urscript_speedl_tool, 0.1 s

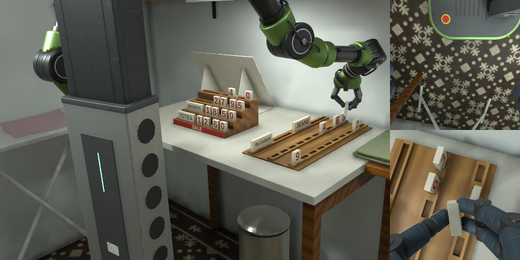R 533 421 1400, 19 90 40, 90 1 -44, 5, tips 0 -12 143, 12 10 146, -12 10 146. L -293 625 1293, 2 100 2, -67 2 -74, 126, tips 0 75 145, 12 -74 147, -12 -74 147. Base. Camera 1398, -2 33 94, 100 7 0

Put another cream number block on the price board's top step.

speedl(in_tool([0.083, -0.096, -0.014, 0.32, 0.16, -1.28]), a=5) # right
rq_move(255) # right
set_thumb([0.000, -0.012, 0.004]) # right
set_index([0.000, 0.000, 0.000]) # right
set_middle([0.000, 0.000, 0.000]) # right
speedl(in_tool([0.000, 0.000, 0.000, 0.00, 0.00, 0.00]), a=5) # left
rq_move(0) # left
set_thumb([0.000, 0.000, 0.000]) # left
set_index([0.000, 0.000, 0.000]) # left
set_middle([0.000, 0.000, 0.000]) # left
set_base([0.000, 0.000, 0.00])
